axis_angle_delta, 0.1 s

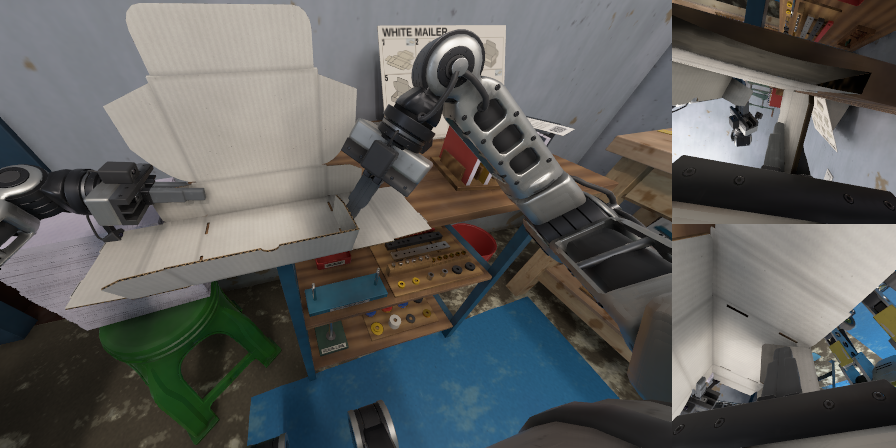R 382 -117 890, 0 48 -88, -73 -60 -33, 0. L 494 125 895, 1 -99 -17, 100 1 -1, 3. Base. Head -15 42. Camera 121 -22 1112, 72 -19 -67, -26 -97 0

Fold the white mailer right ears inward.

right position: -0.8 3.1 -0.1; rotation: -0.66 -0.25 0.70 15.6; gripper: 0.0
left position: 0.0 0.0 0.0; rotation: 0.59 -0.65 -0.49 0.3; gripper: 0.1
base: 0.0 0.0 0.0
